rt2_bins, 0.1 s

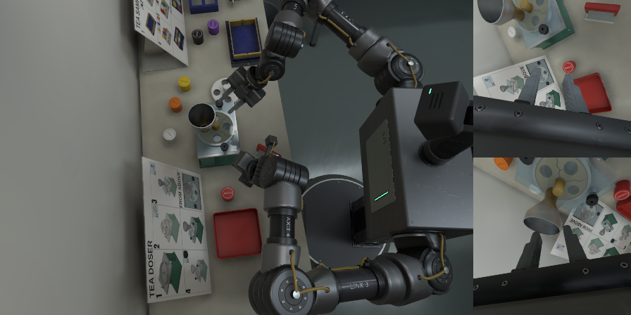R 553 -221 1091, 62 25 -74, -69 62 -37, 35. L 496 -11 1110, 32 -34 -89, -77 45 -45, 35. Camera 487 303 2114, 3 -32 -95, -100 -4 -2

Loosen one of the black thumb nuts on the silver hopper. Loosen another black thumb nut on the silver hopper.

0 128 129 129 132 146 107 174 131 125 126 139 126 115 174
